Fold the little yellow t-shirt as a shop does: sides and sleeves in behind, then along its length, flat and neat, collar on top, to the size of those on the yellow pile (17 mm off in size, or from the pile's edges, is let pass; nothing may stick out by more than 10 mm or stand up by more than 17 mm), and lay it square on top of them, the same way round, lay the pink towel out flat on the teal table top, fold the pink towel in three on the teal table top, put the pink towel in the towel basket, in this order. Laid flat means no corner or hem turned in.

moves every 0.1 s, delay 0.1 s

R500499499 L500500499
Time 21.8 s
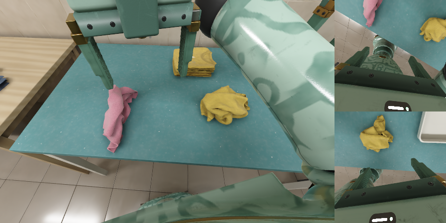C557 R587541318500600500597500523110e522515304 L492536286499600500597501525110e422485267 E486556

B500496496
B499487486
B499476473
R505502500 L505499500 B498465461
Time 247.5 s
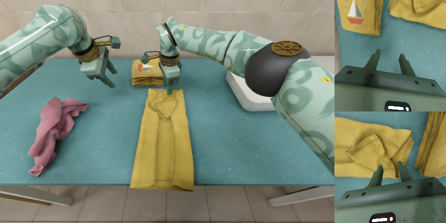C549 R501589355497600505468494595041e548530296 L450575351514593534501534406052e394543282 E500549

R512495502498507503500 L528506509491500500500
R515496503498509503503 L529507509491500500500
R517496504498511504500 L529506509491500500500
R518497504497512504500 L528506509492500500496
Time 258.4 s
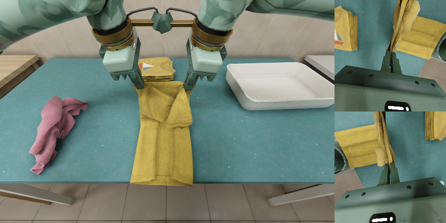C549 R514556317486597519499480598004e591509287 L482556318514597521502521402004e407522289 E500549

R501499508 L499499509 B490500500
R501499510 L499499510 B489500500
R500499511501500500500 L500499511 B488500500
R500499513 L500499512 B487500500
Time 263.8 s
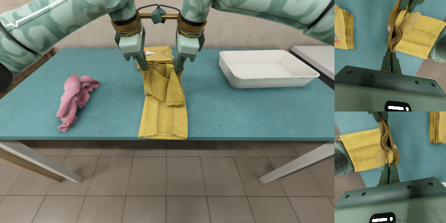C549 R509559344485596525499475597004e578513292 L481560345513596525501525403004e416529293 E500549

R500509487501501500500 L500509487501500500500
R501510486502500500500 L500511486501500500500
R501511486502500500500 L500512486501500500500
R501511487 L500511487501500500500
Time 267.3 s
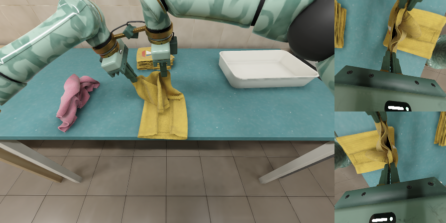C549 R498564344506598521495479598004e555511293 L471571346533592521505521402004e402543287 E500549

L500499500
hold
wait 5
R500499504 L499499504
R500499509501500500500 L499500509501500499500
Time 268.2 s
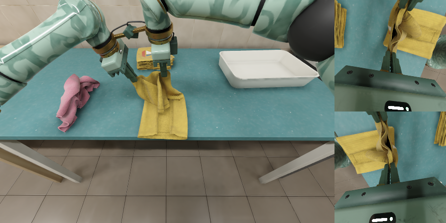C549 R498564345506598521495479598004e555511293 L470571346533592521505521402004e402543287 E500549

R500499514502499501500 L499500513502499499500
R499499516 L498500516503499500500
R499499518503500501500 L498499518
R500499519504500501500 L498499519503499500500
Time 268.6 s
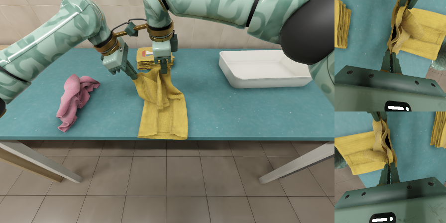C549 R498564350505597522494478597004e552512293 L470572351534591523506523403004e404543288 E500549

R500499519503499502500 L499499519504499500500
R500499517503499502500 L499500517504499500500
R500501516504499502500 L499501516503499500500
R501502515 L500502516503499501500
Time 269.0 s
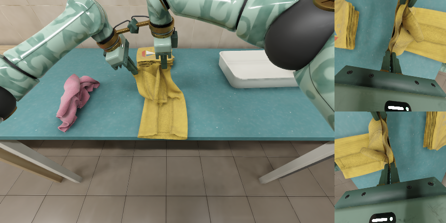C549 R498564358503596526494474596004e548515294 L469572359533590527507526404004e408544290 E500549

R501504515503500502500 L500504516504499501500
R501506515504500502500 L500505515504499501500
R502507515505500503500 L500507515504499501500
R502507514504499503500 L500507514504499501500
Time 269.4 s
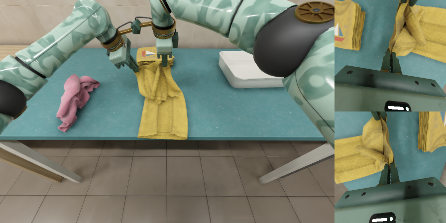C549 R498566365500595531494470595004e545518294 L469574367532589531507531405004e412544291 E500549

R503508513504499502500 L500507513504499501500
R501508511503500502500 L500507511503499501500
R501506508503500501500 L500505508503499501500
R501504505502500501500 L500503505
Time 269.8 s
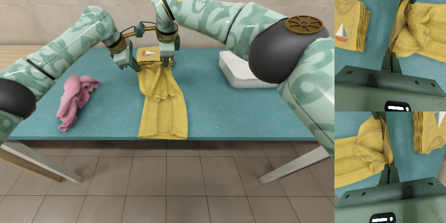C549 R499570371497594535495465593004e545522295 L469577372530588536508535407004e416546292 E500549

L500501502
hold
R500499500
hold
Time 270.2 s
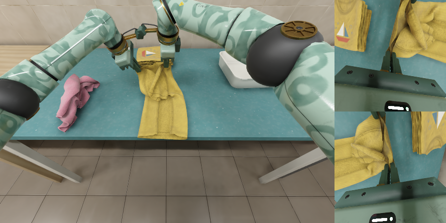C549 R499571372496593537495463593004e545523295 L469578374530588537508537407004e417547293 E500549

hold
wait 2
R500499498 L500499498 B501500500
R500499495 L500499496 B503500500
R501499493 L500500493 B506500500
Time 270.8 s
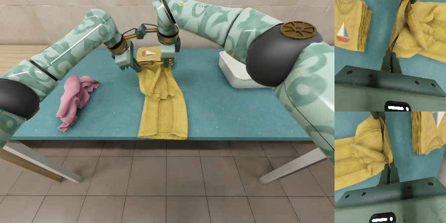C549 R499571372496593537495463593004e545523295 L469578374530588537508537407004e416547293 E500549

R501499492 L500500491 B508500500
R501499490 L500500489 B510501500
R500499487 L501499487 B512501500
R500499486 L500499486 B514500500
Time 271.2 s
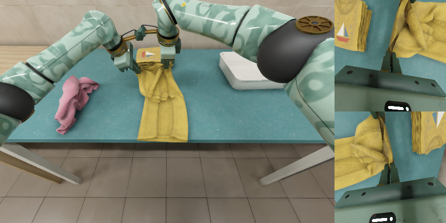C549 R499571369496593537495463593004e550522296 L469578370530588538508537407004e413548291 E500549

R501500485 L501500486 B514500500
R501499484 L501500485 B515501500
R500498483 L500499483 B516501500
R500499484 L500499484 B515500500
